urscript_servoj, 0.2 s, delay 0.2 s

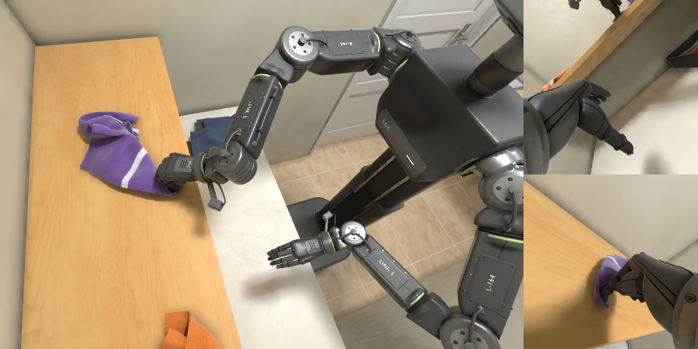R joints 95 8 -109 62 44 -74 96, 719 -71 427, 31 -16 -94, 84 -42 34, 0, tips 10 54 98, 18 22 94, 4 44 57, -8 35 48, -18 35 43. L joints 39 52 -87 123 -30 -68 96, 467 143 252, 53 -5 -85, -84 7 -53, 81, tips 13 11 103, 18 -89 104, 3 -89 106, -11 -90 102, -23 -88 86. Torso joints 941. Base. Camera 667 218 980, -27 -40 -87, -93 33 14
servoj([1.6667, 0.1309, -1.8990, 1.0868, 0.7714, -1.2903, 1.6683]) # right
rq_move(255) # right
set_thumb([0.010, 0.054, 0.098]) # right
set_index([0.018, 0.022, 0.094]) # right
set_middle([0.004, 0.044, 0.057]) # right
set_ring([-0.008, 0.035, 0.048]) # right
set_little([-0.018, 0.035, 0.043]) # right
servoj([0.6778, 0.9138, -1.5189, 2.1537, -0.5253, -1.1846, 1.6781]) # left
rq_move(0) # left
set_thumb([0.013, 0.011, 0.103]) # left
set_index([0.018, -0.089, 0.104]) # left
set_middle([0.003, -0.089, 0.106]) # left
set_ring([-0.011, -0.090, 0.102]) # left
set_little([-0.023, -0.088, 0.086]) # left
set_torso([0.941])
set_base([0.000, 0.000, 0.0000])

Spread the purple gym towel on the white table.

servoj([1.7109, 0.1550, -1.8676, 1.1392, 0.7999, -1.3242, 1.6340]) # right
rq_move(218) # right
set_thumb([0.009, 0.022, 0.104]) # right
set_index([0.013, 0.057, 0.106]) # right
set_middle([0.005, 0.037, 0.062]) # right
set_ring([-0.008, 0.034, 0.053]) # right
set_little([-0.017, 0.032, 0.050]) # right
set_middle([0.004, -0.089, 0.106]) # left
